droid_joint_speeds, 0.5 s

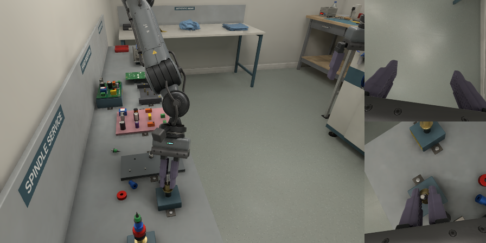R joints 13 58 -49 72 -16 -30 -79, 454 -559 968, 43 -28 -86, -55 -83 0, 15. L joints 91 1 -109 76 -70 6 -49, 494 -31 1205, 0 -2 -100, -57 -82 2, 94. Torso joints 741. Base. Camera 872 -699 1436, -78 33 -53, 39 92 1

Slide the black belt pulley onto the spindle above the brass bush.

[0.01, -0.02, -0.01, -0.03, 0.01, 0.01, -0.02, 0.64, 0.00, 0.00, 0.00, 0.00, 0.00, 0.00, 0.00, 0.00, 0.000, 0.000, 0.000, 0.000]
